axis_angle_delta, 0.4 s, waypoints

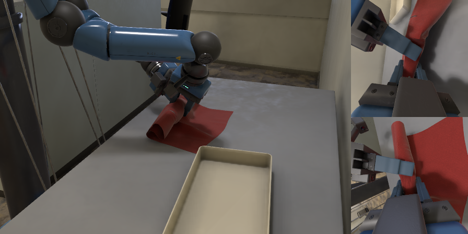R 440 -18 54, -35 41 -84, 88 -15 -44, 36. L 448 22 51, 71 -47 -52, -55 10 -83, 33. Base. Camera 631 -904 428, -20 89 -41, 98 22 -1

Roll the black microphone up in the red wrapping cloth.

right position: 0.0 0.0 -0.1; gripper: 5.8
left position: 0.0 0.0 0.0; rotation: 0.19 0.98 -0.01 5.2; gripper: 2.3
base: 0.0 0.0 0.0
